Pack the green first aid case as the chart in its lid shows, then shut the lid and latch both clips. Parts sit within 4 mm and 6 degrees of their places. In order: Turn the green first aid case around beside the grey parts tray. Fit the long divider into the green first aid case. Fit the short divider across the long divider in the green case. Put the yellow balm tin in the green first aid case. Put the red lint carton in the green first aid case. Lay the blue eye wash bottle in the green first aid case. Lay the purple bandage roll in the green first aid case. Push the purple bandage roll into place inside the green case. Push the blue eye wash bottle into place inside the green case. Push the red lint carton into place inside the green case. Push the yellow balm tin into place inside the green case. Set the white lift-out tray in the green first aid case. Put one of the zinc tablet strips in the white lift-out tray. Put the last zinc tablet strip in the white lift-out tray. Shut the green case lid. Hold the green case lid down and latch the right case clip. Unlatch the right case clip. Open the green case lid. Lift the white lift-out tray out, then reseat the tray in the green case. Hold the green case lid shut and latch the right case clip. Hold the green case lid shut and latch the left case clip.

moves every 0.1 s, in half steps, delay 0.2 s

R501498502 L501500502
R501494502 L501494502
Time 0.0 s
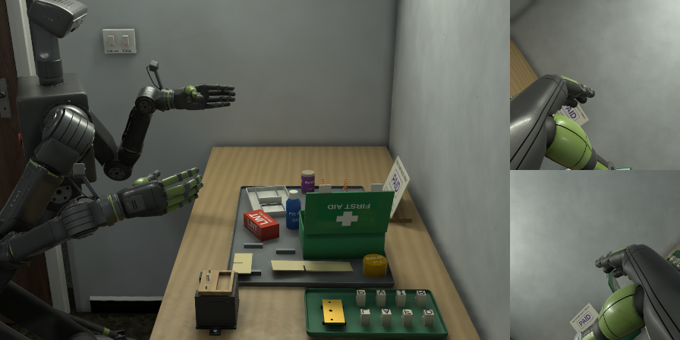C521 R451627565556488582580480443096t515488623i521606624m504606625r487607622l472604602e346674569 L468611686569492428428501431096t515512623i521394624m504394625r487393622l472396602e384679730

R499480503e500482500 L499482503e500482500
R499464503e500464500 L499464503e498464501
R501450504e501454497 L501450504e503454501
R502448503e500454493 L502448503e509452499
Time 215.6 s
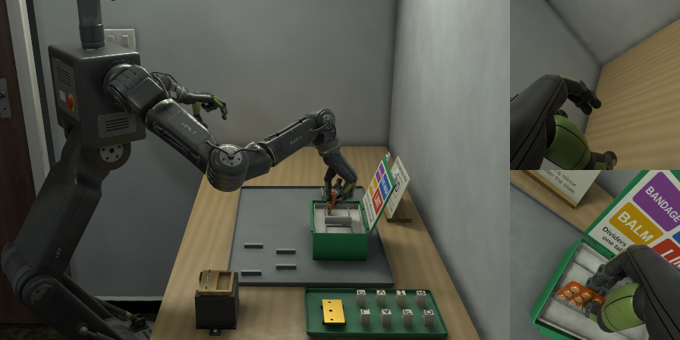C521 R548673635471596501595529489002t515536624i524553625m506554625r490542557l478542552e479633591 L461655770541591509411542481058t515490624i524417625m506417625r490460566l479461560e354606799

hold
R497496499
hold
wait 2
R499498498501500504500
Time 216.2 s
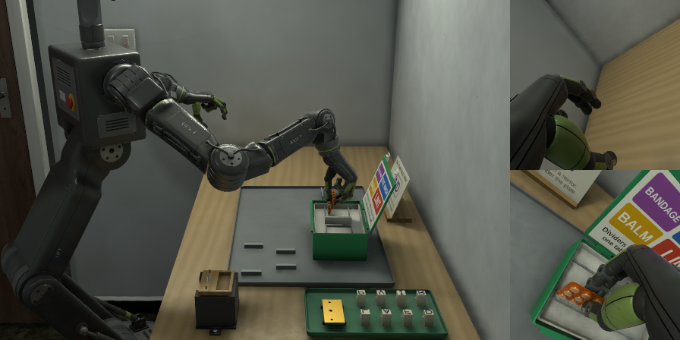C521 R548673635471596501595529489002t515536624i524553625m506554625r490542557l478542552e479633591 L461655770541591509411542481058t515490624i524417625m506417625r490460566l479461560e354606799

R499500498500502507500
R500500500500502507500
R500502500503500508500
R500506500502500506500
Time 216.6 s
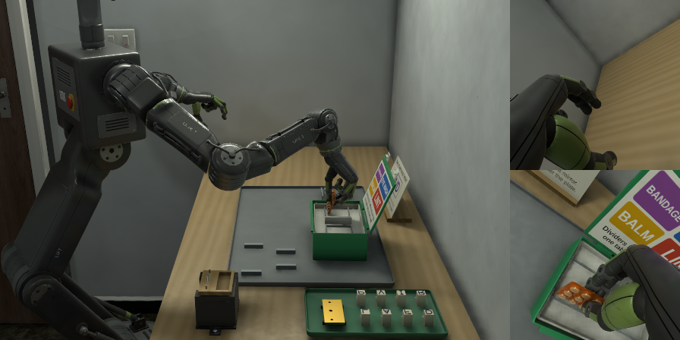C521 R548673635467594501594533488002t515536624i524553625m506554625r490542557l478542552e480632592 L461655770541591509411542481058t515490624i524417625m506417625r490460566l479461560e354606799

R499508498
R497504499
R497500499501500497500t501505499i500497499
Rt500502500i500499500m500499500
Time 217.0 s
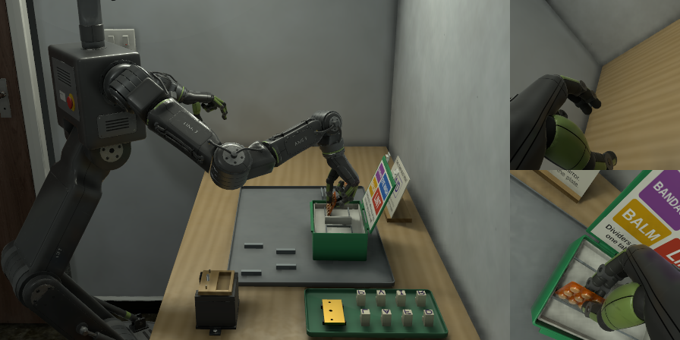C521 R548675635464593502593536488002t515536624i524553625m506554625r490542557l478542552e480633594 L461655770541591509411542481058t515490624i524417625m506417625r490460566l479461560e354606799

R497498499499500496500t500499500i500501500m500501500
R496496501499500496500t500497500i500503500m500503500
R496496501499500496500t500495500i500505500m500505500
R497498499499500496500t500486500i500517500m500515500r500499504l500500502
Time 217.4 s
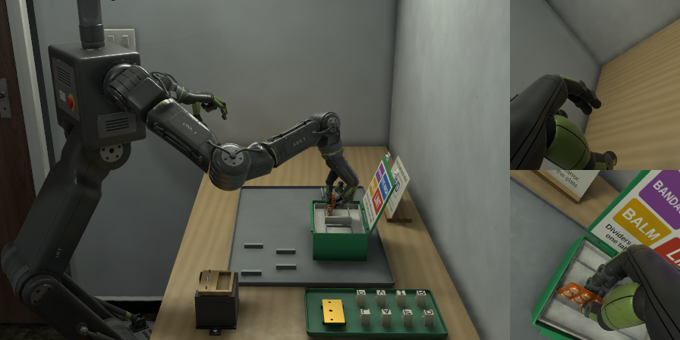C521 R548675635466594502594534488005t515535625i524554626m506555625r490542557l478542552e479633592 L461655770541591509411542481058t515490624i524417625m506417625r490460566l479461560e354606799

R498498501499500496500t500490500i500514500m500513500l501498505
R501500502498500494500t500494500l500499503
R503504501500500493500r500500502l501497504
R503506501499500491500r500500502l501498503
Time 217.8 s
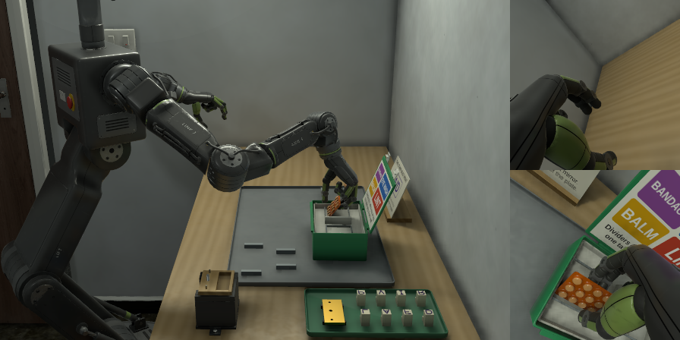C521 R549675635470595501595530488030t515524625i524569626m506569625r490541561l478540555e479633592 L461655770541591509411542481058t515490624i524417625m506417625r490460566l479461560e354606799

R503508498498500489500
R506508498501500490500r500500502
R506510498499500491500r500500502l500501501
R506510498500500493500r500500502
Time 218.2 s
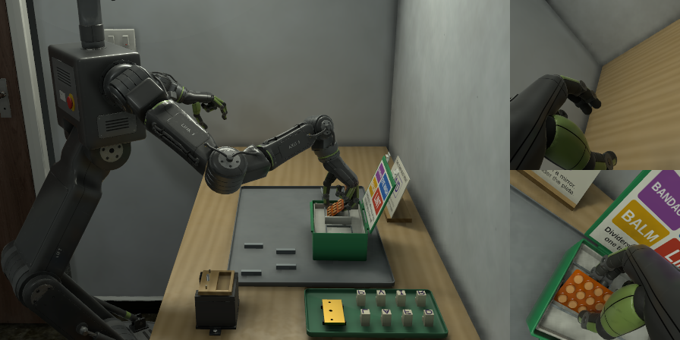C521 R550677635476597501596524488031t515524625i524569626m506570625r490541563l479538558e477634590 L461655770541591509411542481058t515490624i524417625m506417625r490460566l479461560e354606799

R506508501500500493500l500501501
R506504498r500499501
R506500498
R506498498
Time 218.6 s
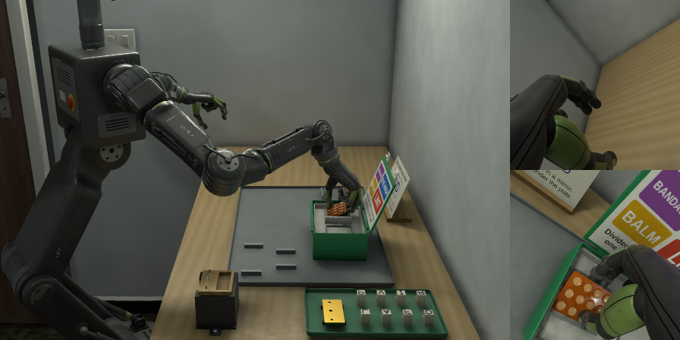C521 R552679635481598501597519488031t515524625i524569626m506570625r490541565l479539559e476635590 L461655770541591509411542481058t515490624i524417625m506417625r490460566l479461560e354606799

R504496499
R503494501
R503492501
R497488499
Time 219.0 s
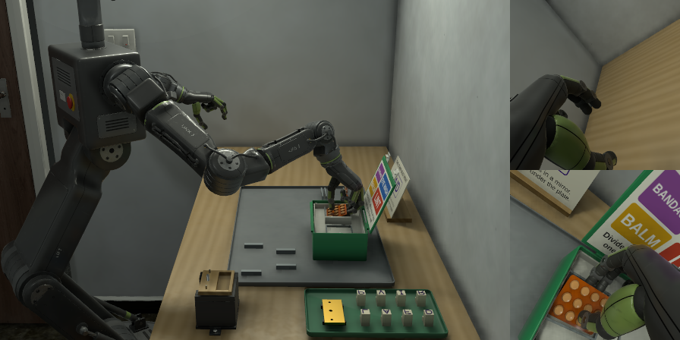C521 R554679635481598501597519488030t515524625i524569626m506570625r490540566l479539559e477635591 L461655770541591509411542481058t515490624i524417625m506417625r490460566l479461560e354606799

R493478500
R490462499
R491452501
R491452501
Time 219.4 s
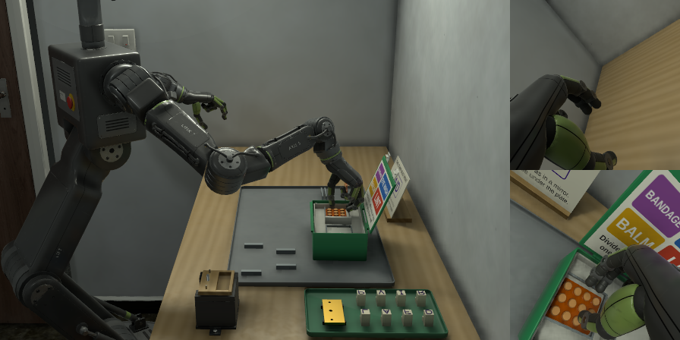C521 R553675635481598501597519488030t515524625i524569626m506570625r490540566l479539559e478634590 L461655770541591509411542481058t515490624i524417625m506417625r490460566l479461560e354606799

R491458501
R493474500
R497490499
hold
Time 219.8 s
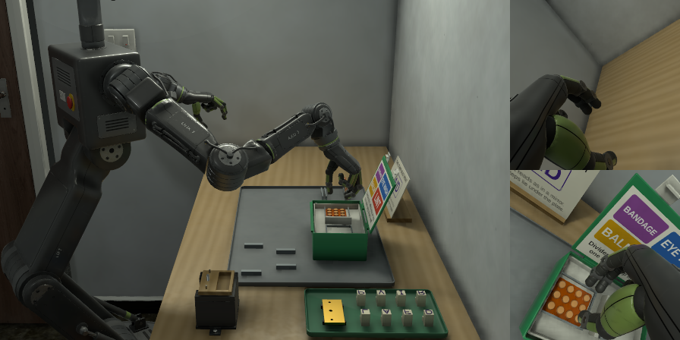C521 R552667635481598501597519488030t515524625i524569626m506570625r490540566l479539559e479632590 L461655770541591509411542481058t515490624i524417625m506417625r490460566l479461560e354606799

hold
hold
hold
R500500519t500502500i500498500m500498500
R504502538501500497500
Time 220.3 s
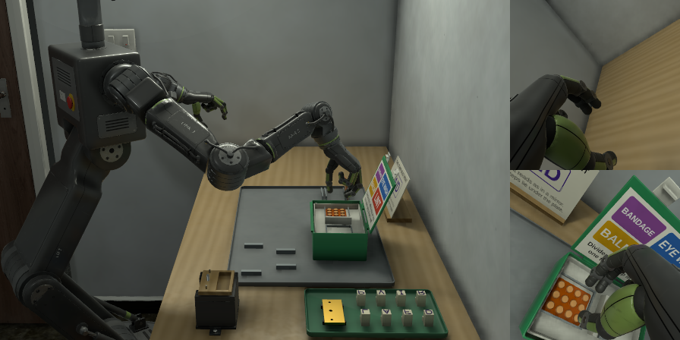C521 R552667635481598501597519488030t515524625i524569626m506570625r490540566l479539559e479631590 L461655770541591509411542481058t515490624i524417625m506417625r490460566l479461560e354606799

R509506564499498496500
R513508585498498494500
R516510600500498493500
R517510606500498493500
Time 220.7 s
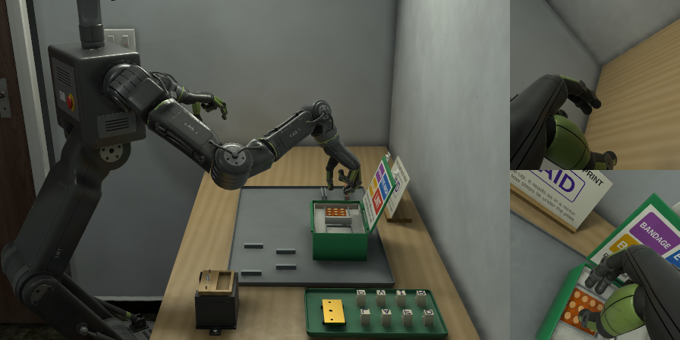C521 R554668648483599500598516489027t515526625i524567626m506568625r490540566l479539559e482634600 L461655770541591509411542481058t515490624i524417625m506417625r490460566l479461560e354606799

R516510607500498493500
R516510607499498491500
R517514606501498490500
R521518604501498487500
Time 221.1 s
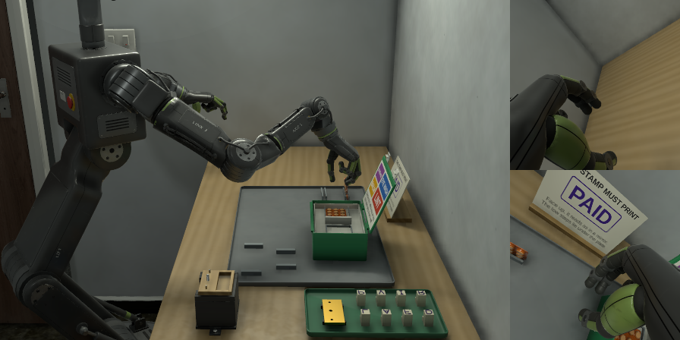C521 R558671671489599499599511490027t515526625i524567626m506568625r490540566l479539559e487636619 L461655770541591509411542481058t515490624i524417625m506417625r490460566l479461560e354606799

R524522594500496486500
R528526582499494484500
R522524559500496486500
R515518538501498487500
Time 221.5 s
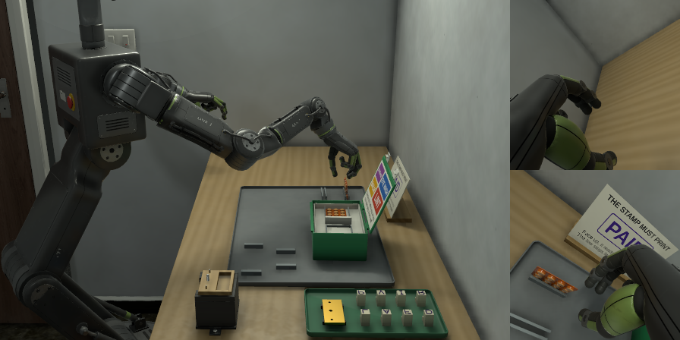C521 R563676693498600499600502494027t515526625i524567626m506568625r490540566l479539559e487635637 L461655770541591509411542481058t515490624i524417625m506417625r490460566l479461560e354606799

R508508516502498492500
hold
hold
hold
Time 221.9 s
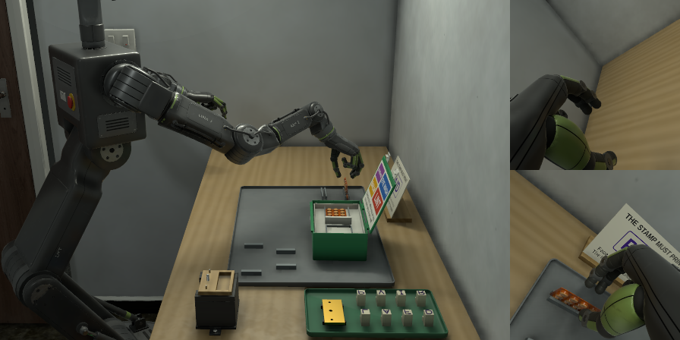C521 R566678698504600499600496495027t515526625i524567626m506568625r490540566l479539559e487635642 L461655770541591509411542481058t515490624i524417625m506417625r490460566l479461560e354606799

hold
hold
R499500496
hold
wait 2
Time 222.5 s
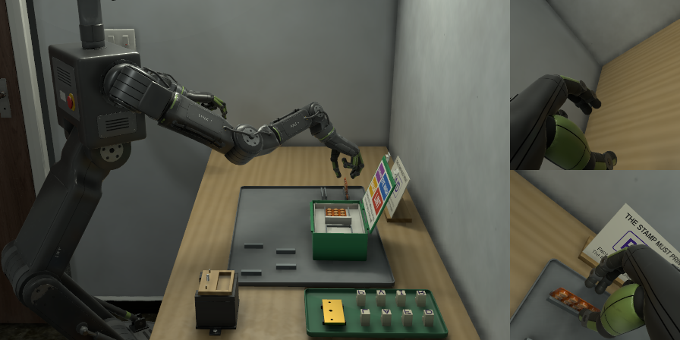C521 R566678698504600500600496495027t515526625i524567626m506568625r490540566l479539559e487635641 L461655770541591509411542481058t515490624i524417625m506417625r490460566l479461560e354606799

R499506498
R499514498
R500526500501498497500
R502532499
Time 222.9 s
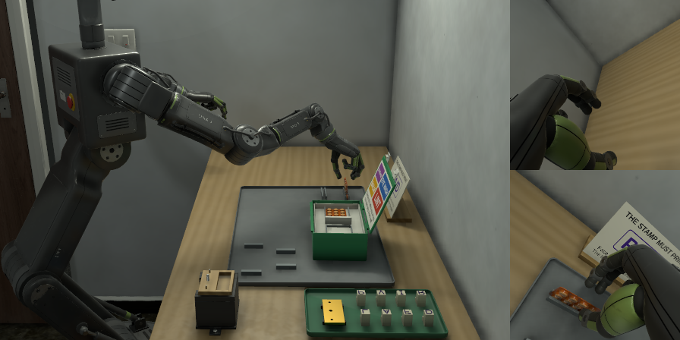C521 R566680698504600500600496495027t515526625i524567626m506568625r490540566l479539559e486636642 L461655770541591509411542481058t515490624i524417625m506417625r490460566l479461560e354606799

R501530497
R499520498501500497500
R499510498
hold
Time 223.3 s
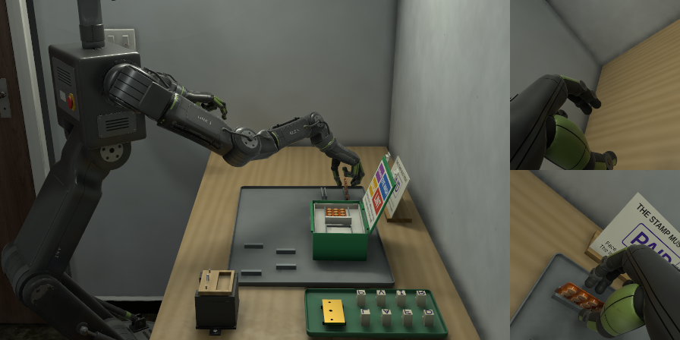C521 R566686698506600500600494496027t515526625i524567626m506568625r490540566l479539559e485637642 L461655770541591509411542481058t515490624i524417625m506417625r490460566l479461560e354606799

hold
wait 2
Rt500507500i500494500m501495500
hold
Ri500494500m500495500
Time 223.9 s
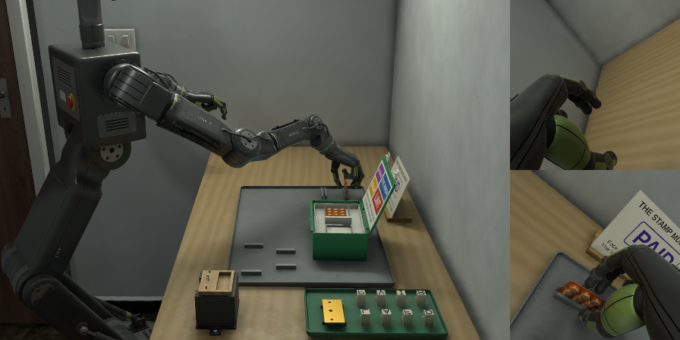C521 R567687698506600500600494496025t515527625i524566626m506567625r490540566l479539559e485637642 L461655770541591509411542481058t515490624i524417625m506417625r490460566l479461560e354606799

Rt500506500i500494500m500494500
Rt500506500i500494500m500495500
Rt500506500i500494500m500494500
Rt500507500i500494500m500494500
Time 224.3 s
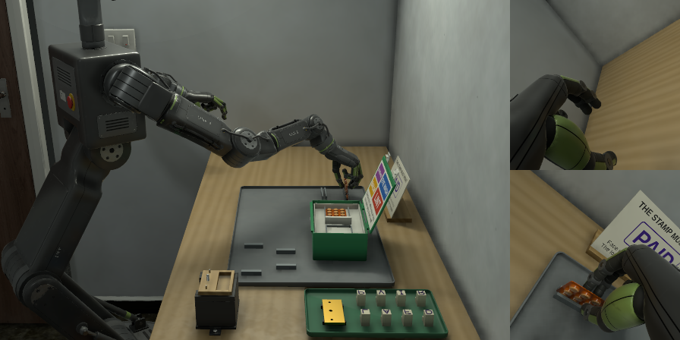C521 R567687698506600500600494496009t515535625i524558626m507560626r490540566l479539559e485637642 L461655770541591509411542481058t515490624i524417625m506417625r490460566l479461560e354606799

Rt500506500i500494500m500494500
Rt500504499i499497499m500499499
Rt501509497i498496498m500498498
Rt501512495i498496497m499497497r500500497l500500497
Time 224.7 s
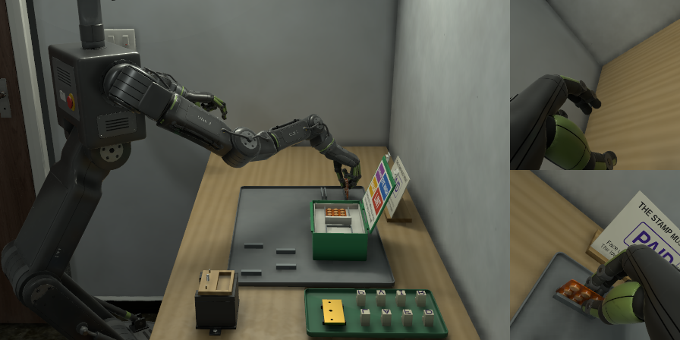C521 R567687698506600500600494496002t515537626i525554627m507555626r490540566l479539559e485637642 L461655770541591509411542481058t515490624i524417625m506417625r490460566l479461560e354606799

Rt501511496i499495498l501500497
hold
Rr500500497l501501498
hold
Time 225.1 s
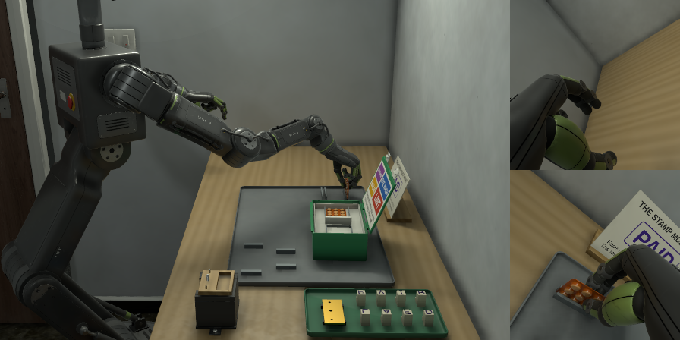C521 R567687698506600500600494496002t515539625i524555626m506556625r490540563l479539557e485637642 L461655770541591509411542481058t515490624i524417625m506417625r490460566l479461560e354606799

R499496498t501509497r500500497l500500498
R499492498r500501497l500500498
R499484498e507490496
R498474497
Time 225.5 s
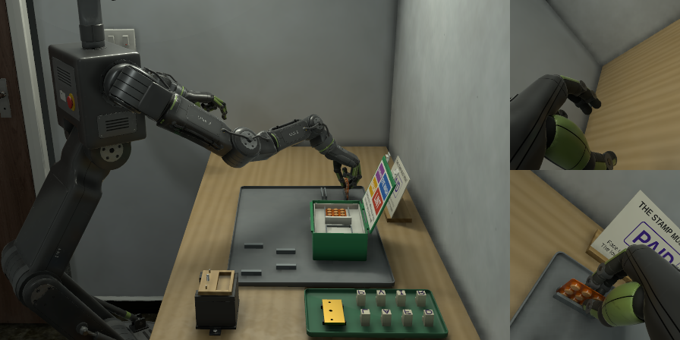C521 R567687698506600500600494496002t515539625i524555626m506556625r490540560l479540554e485637642 L461655770541591509411542481058t515490624i524417625m506417625r490460566l479461560e354606799

R498468494m500496499r500501499l500501499
R495460484499498503500
R493452471501500504500
R490446452501500504500
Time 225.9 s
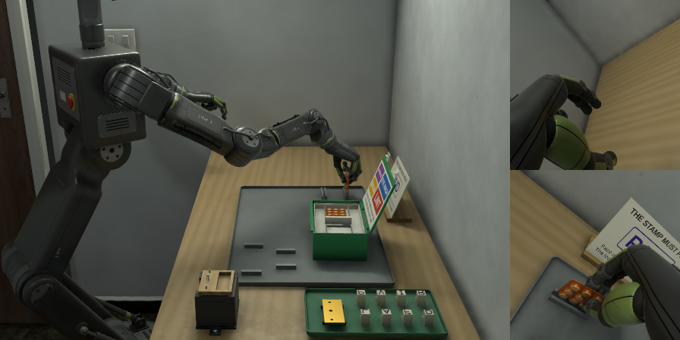C521 R566680697506600500600494497002t514539625i524555626m506556626r490541558l478541553e487636639 L461655770541591509411542481058t515490624i524417625m506417625r490460566l479461560e354606799

R486444435500500507500
R484440424501500509500
R483442420501502509500
R481450417499502510500
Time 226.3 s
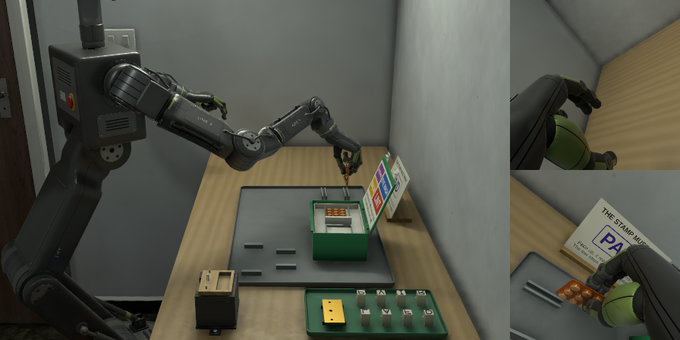C521 R564669684501600500600499496002t514539625i524555626m506556626r490541558l478541553e488635627 L461655770541591509411542481058t515490624i524417625m506417625r490460566l479461560e354606799

R480460412499500510500
R480472408499500510500
R479480406500502512500
R478484404500502512500e485484426
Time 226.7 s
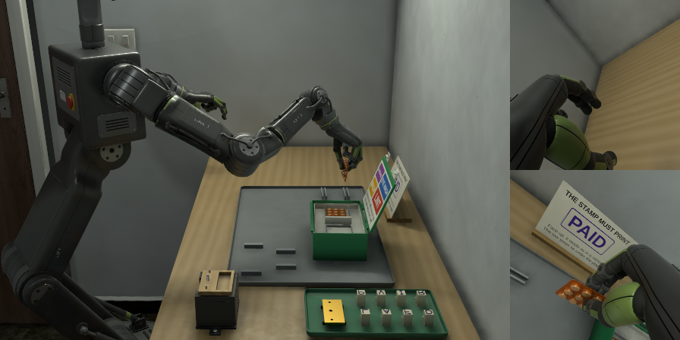C521 R560660665494600500600506495002t514539625i524555626m506556626r490541558l478541553e487633612 L461655770541591509411542481058t515490624i524417625m506417625r490460566l479461560e354606799

R478486404499502510500
R479484403501502509500
R478486404502502511500
R479494406500502512500
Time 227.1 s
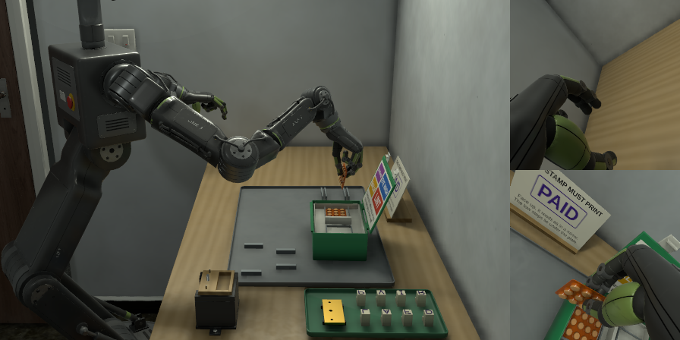C521 R556658644487599501599513494002t514539625i524555626m506556626r490541558l478541553e483630596 L461655770541591509411542481058t515490624i524417625m506417625r490460566l479461560e354606799

R480502408499500510500
R479516411499500510500
R480528415499502510500
R482536418499502510500
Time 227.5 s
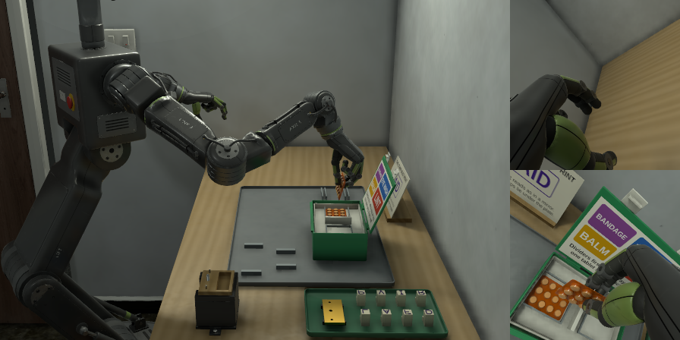C521 R551659624479598501597521493002t514539625i524555626m506556626r490541558l478541553e477625582 L461655770541591509411542481058t515490624i524417625m506417625r490460566l479461560e354606799

R483534427500502507500
R487526444501502504500
R489516462499500503500
R492508481
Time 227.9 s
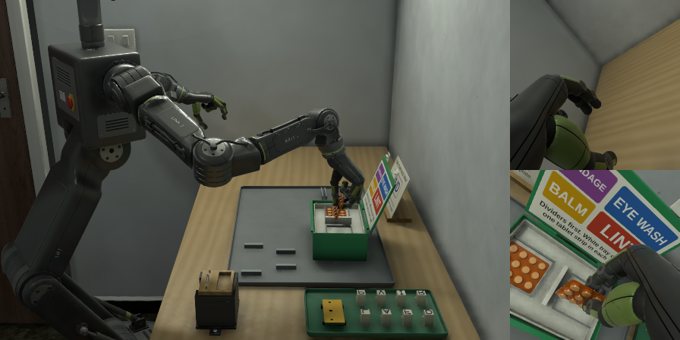C521 R548667609473596502596527491002t514539625i524555626m506556626r490541558l478541553e470622574 L461655770541591509411542481058t515490624i524417625m506417625r490460566l479461560e354606799

R497500495
hold
hold
hold
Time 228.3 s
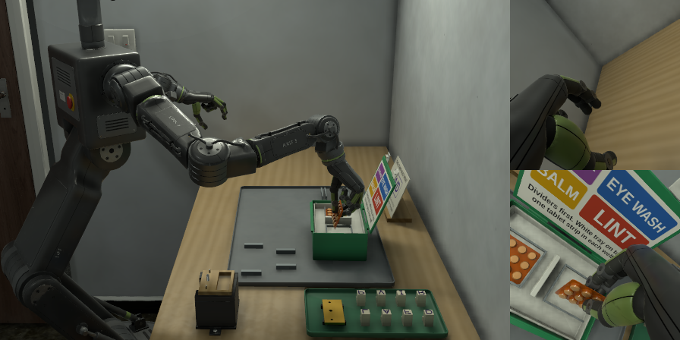C521 R548668606473596501596527492002t514539625i524555626m506556626r490541558l478541553e469622572 L461655770541591509411542481058t515490624i524417625m506417625r490460566l479461560e354606799

hold
R497496502
R495496503
hold
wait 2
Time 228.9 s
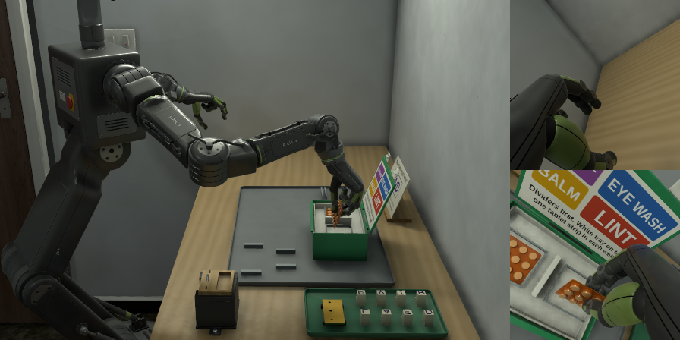C521 R548668606473596501596527492002t514539625i524555626m506556626r490541558l478541553e469622572 L461655770541591509411542481058t515490624i524417625m506417625r490460566l479461560e354606799

R494502499500502500500
R492508498499504503500
R490514499499504503500
R490518499499504503500
R490516499t502509498i498494498r500501499l500500499
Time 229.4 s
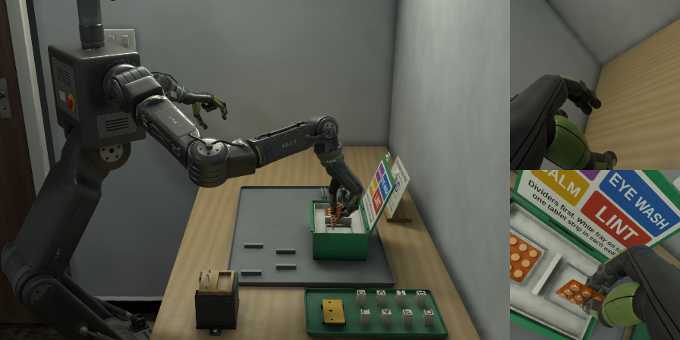C521 R546670606471596502595529489002t514539625i524555626m506556626r490541558l478541553e469622572 L461655770541591509411542481058t515490624i524417625m506417625r490460566l479461560e354606799

R493510500498502501500
hold
R498498501
hold
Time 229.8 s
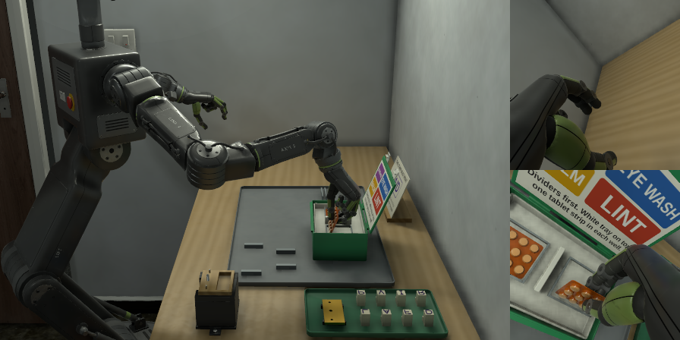C521 R545673606470595501595530488002t514539625i524555626m506556626r490542557l478541552e468623572 L461655770541591509411542481058t515490624i524417625m506417625r490460566l479461560e354606799

hold
R498498501501500502500
R500500500502500503500
R500502500501500504500
R500502500501500504500
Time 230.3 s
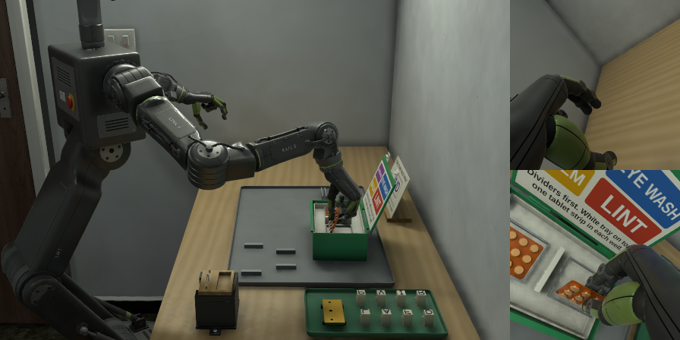C521 R546673606469595502594531488002t515539625i524555626m506556626r490542557l478541552e469624573 L461655770541591509411542481058t515490624i524417625m506417625r490460566l479461560e354606799

R498504501501500504500
R498506501
hold
R498500501t502507498i499496499
